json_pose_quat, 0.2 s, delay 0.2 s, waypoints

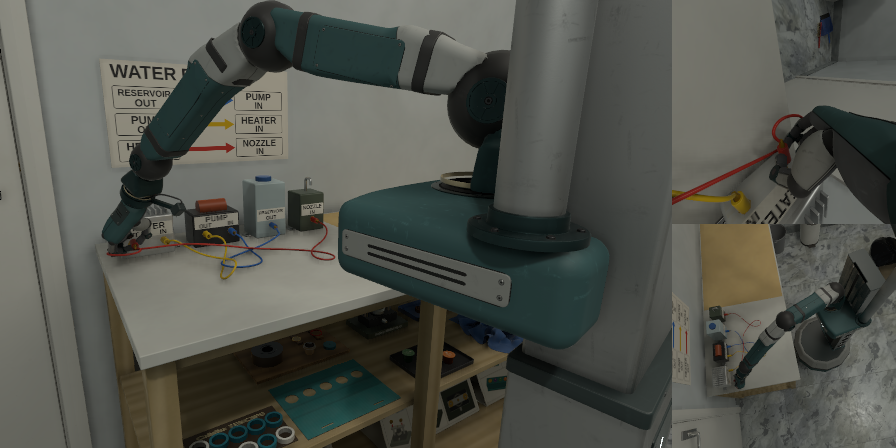R 780 188 39, 57 -45 -69, 17 88 -44, 2, tips 18 34 106, 19 57 108, 7 45 62. Base. Camera -191 512 338, 69 -68 -25, -70 -72 2
{"arm": {"position": [0.780, 0.188, 0.039], "rotation": [0.313, 0.008, 0.918, -0.242], "gripper": 0.002, "thumb": [0.018, 0.034, 0.106], "index": [0.019, 0.057, 0.108], "middle": [0.007, 0.045, 0.062]}, "base": [0.000, 0.000, 0.000]}

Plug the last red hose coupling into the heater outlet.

{"arm": {"position": [0.786, 0.186, 0.030], "rotation": [0.343, -0.015, 0.906, -0.248], "gripper": 0.000, "thumb": [0.019, 0.044, 0.101], "index": [0.021, 0.047, 0.103]}}
